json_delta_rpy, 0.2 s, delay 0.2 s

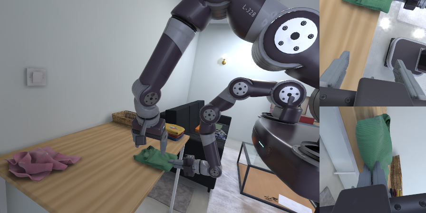R 458 -190 13, 97 0 -23, 23 0 97, 7. L 472 94 217, 4 -45 -89, -100 -10 0, 85. Base. Camera 273 556 463, 37 -91 -19, -91 -40 14

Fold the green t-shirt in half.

{"right": {"position": {"x": 5.3, "y": 0.7, "z": 21.2}, "rotation": {"roll": -0.3, "pitch": 5.3, "yaw": 0.0}, "grip": 0.06}}
